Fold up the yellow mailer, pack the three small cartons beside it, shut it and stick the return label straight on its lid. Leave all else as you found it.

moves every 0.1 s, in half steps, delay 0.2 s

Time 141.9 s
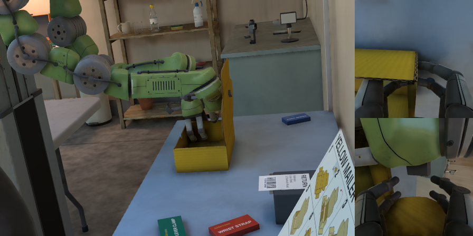C518 R519619645519554582506416554065t519462644i518543645m482543645r482461646e433568587 L500646642513599492519505598006t519512628i518490628m482490629r482511628e421584675

Rt498468498r500464494 Lr500495498
Li500502499m500503499r500498499
Rr500464494 Lt500500499i500500501m500501500r500499500
Lt500501500i500499500m500499500r500501500
Rr500464493 Lt500502500i500498500m500498500r500502500
Lt500503500i500498499m500498499r500503499
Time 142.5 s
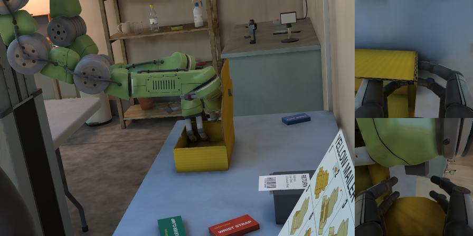C518 R519619645519553582506416553068t518459645i518543645m482543645r482459646e434568587 L500645642513599492519505598007t519512628i518489629m482489630r482512629e421584675

Lt500503500i500497499m500497499r500503500
L506502498t500505501i500494501m500494500r500505501
Lt500504502i500493502m500494501r500505502
Rt499470497r500464493 Lt500503502i500494502
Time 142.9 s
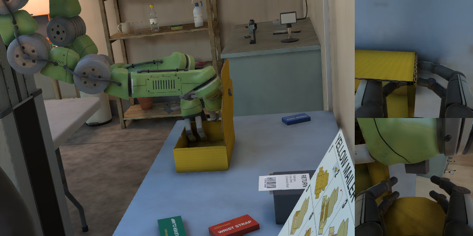C518 R519619645519553582505416553068t518459645i518543645m482543645r482458646e434568587 L500645642513599492519505598013t519516628i518486628m482486629r482515628e421584675

Lt500502501i500497501m500497501r500503501
hold
Rt499471497
R494542495
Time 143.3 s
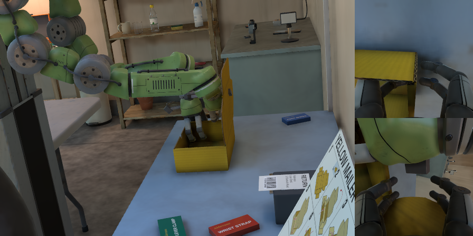C518 R519619645520553582505416553068t518459645i518543645m482543645r482458645e434568587 L500645642513599492519505598024t519520630i518480630m482480630r482520630e421584675

R492534496
R493526497
R494518495t499474497
R494512495
R492508498t500503502i500483498m500483498r500513500
